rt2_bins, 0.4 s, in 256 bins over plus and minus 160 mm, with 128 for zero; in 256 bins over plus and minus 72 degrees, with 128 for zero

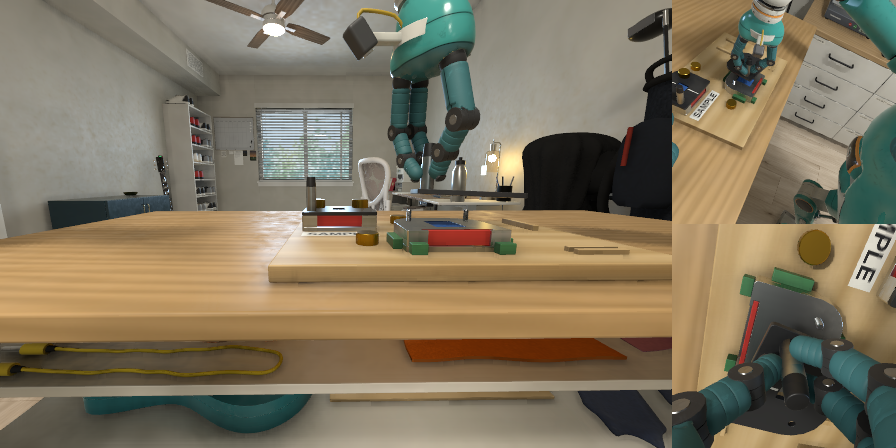R 477 -25 102, 9 -10 -99, 85 53 3, 1, tips 0 -8 145, 12 12 147, -12 7 146. L 299 268 323, 29 -84 -46, -86 -44 27, 126, tips 0 75 145, 12 -74 147, -12 -74 147. Base. Camera 180 18 87, 97 19 -17, 19 -98 0

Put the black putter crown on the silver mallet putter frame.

0 116 138 124 125 128 149 255 128 128 128 128 128 128 128 128 128 128 128 128 128 128 128 0 128 128 128 128 128 128 128 128 128 128 128 128
